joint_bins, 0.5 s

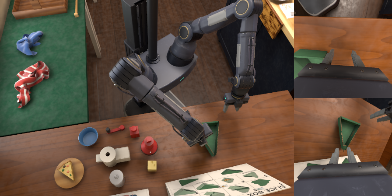R joints 12 34 17 88 -8 54 19, 536 -154 171, 9 39 -92, 20 89 40, 26. L joints -4 41 9 100 -36 40 6, 499 121 75, 12 -7 -99, 52 86 0, 56. Torso joints 530. Base. Camera 669 -533 1116, -42 28 -86, 60 80 -3

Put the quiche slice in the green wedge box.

158 100 135 141 128 147 103 152 128 128 128 128 128 128 128 131 128 128 128 128
